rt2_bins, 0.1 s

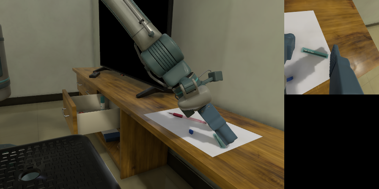R 892 32 493, 67 6 -74, 19 -98 9, 79. Camera 807 -428 704, -27 93 -26, 96 28 3

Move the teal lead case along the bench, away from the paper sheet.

0 128 128 128 128 128 128 32
